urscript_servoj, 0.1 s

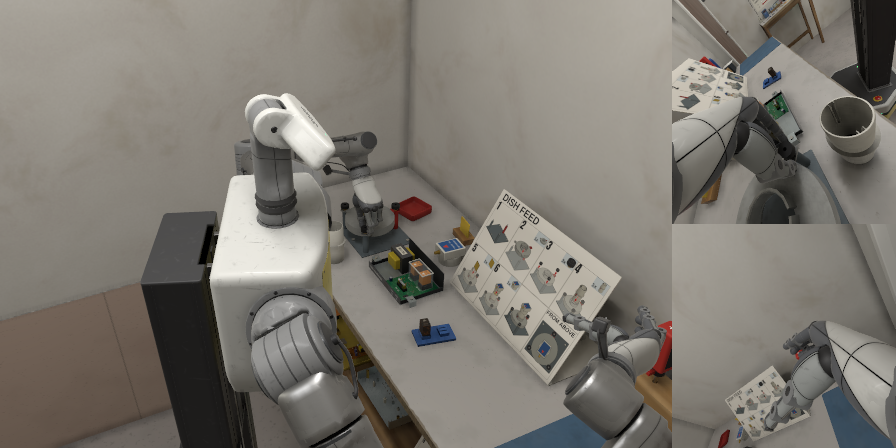R joints 29 42 -5 110 -97 57 -116, 580 -105 435, -7 97 -24, 99 4 -12, 104, tips 9 -10 133, 25 112 135, 7 113 135, -11 113 131. L joints -33 67 27 85 110 -85 -96, 237 695 90, -1 0 -100, -40 92 1, 19, tips 15 -26 134, 16 -76 136, 7 -47 74, -11 -45 67. Torso joints 811. Base. Camera 144 -897 1165, 0 83 -55, 100 -3 -4
servoj([0.5112, 0.7253, -0.0866, 1.9233, -1.6865, 0.9953, -2.0238]) # right
rq_move(0) # right
set_thumb([0.009, -0.010, 0.133]) # right
set_index([0.025, 0.112, 0.135]) # right
set_middle([0.007, 0.113, 0.135]) # right
set_ring([-0.011, 0.113, 0.131]) # right
servoj([-0.5823, 1.1629, 0.4735, 1.4832, 1.9230, -1.4865, -1.6702]) # left
rq_move(208) # left
set_thumb([0.015, -0.026, 0.134]) # left
set_index([0.016, -0.076, 0.136]) # left
set_middle([0.007, -0.047, 0.074]) # left
set_ring([-0.011, -0.045, 0.067]) # left
set_torso([0.811])
set_base([0.000, 0.000, 0.0000])

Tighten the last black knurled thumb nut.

servoj([0.5124, 0.7257, -0.0866, 1.9226, -1.6868, 0.9959, -2.0228]) # right
servoj([-0.7395, 1.0741, 0.5809, 1.6417, 1.8637, -1.1792, -1.2529]) # left
set_thumb([0.014, -0.026, 0.134]) # left
set_middle([0.007, -0.047, 0.076]) # left
set_ring([-0.011, -0.044, 0.070]) # left
set_base([0.000, 0.000, -0.0003])
